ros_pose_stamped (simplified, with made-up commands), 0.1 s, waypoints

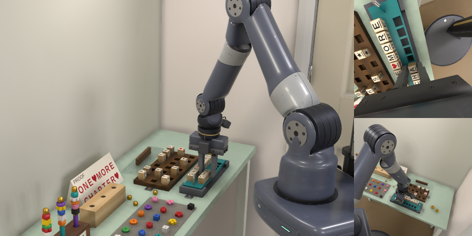R 154 -363 44, 1 0 -100, -67 75 0, 27. Base. Camera 940 1095 836, -40 -85 -35, -91 42 2
pose: {position: {x: 0.1537, y: -0.3629, z: 0.0440}, orientation: {x: -0.356, y: 0.934, z: 0.000, w: 0.004}}
gripper: {position: 0.0267}
base: {forward: 0.0000, left: 0.0000, turn_left: 0.000}

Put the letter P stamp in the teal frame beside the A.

pose: {position: {x: 0.1556, y: -0.3643, z: 0.0631}, orientation: {x: -0.357, y: 0.934, z: 0.002, w: 0.000}}
base: {forward: 0.0001, left: -0.0011, turn_left: 0.001}
